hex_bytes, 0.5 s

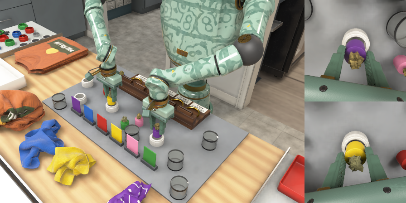R -166 718 961, 1 100 0, -74 0 67, 34. L 31 715 763, 0 100 0, -75 0 66, 34. Base. Camera 1646, 1 61 79, 100 -2 0

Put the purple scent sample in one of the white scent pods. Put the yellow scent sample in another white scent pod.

80C8049328007F9801B7E800802908800800800B7D800800800
